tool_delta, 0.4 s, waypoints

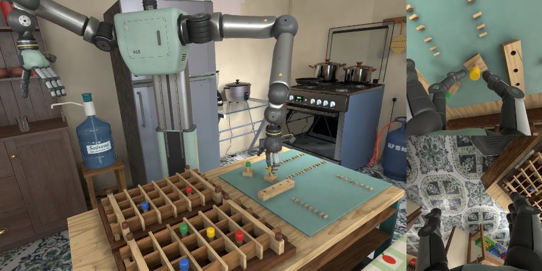R -589 101 887, 0 100 0, 97 0 -23, 126, tips 0 -75 145, 23 74 147, 0 74 147, -23 74 147. L 257 474 943, 0 100 7, 10 7 -99, 30, tips 0 25 145, 23 -102 129, 0 -23 147, -23 -103 129. Base. Camera 542, -2 32 95, 100 6 0

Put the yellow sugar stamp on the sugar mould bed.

R500499500500500500500i500500500m500500500r500500500 L500500500499499499491t500496500i500500501m500504500 B500500500
